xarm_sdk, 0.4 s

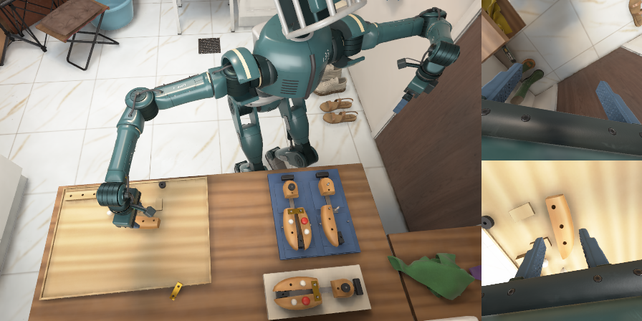R 280 -692 858, 0 1 -100, 88 -48 -1, 50. L 317 321 981, -1 0 -100, -39 92 0, 110. Base. Camera 653 -509 1756, -41 21 -89, 43 90 2
right.set_servo_cartesian([279.9, -691.5, 858.3, -179.6, -0.1, 61.4])
right.set_gripper_position(390)
left.set_servo_cartesian([317.5, 321.4, 981.3, 180.0, -0.4, -157.1])
left.set_gripper_position(850)
base.move(0.0, 0.0, 0.0)

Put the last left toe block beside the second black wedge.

right.set_servo_cartesian([276.7, -701.0, 830.9, -179.8, 0.1, 60.2])
left.set_servo_cartesian([317.5, 321.6, 980.7, 180.0, -0.4, -157.1])
base.move(0.0, -0.1, 0.0)
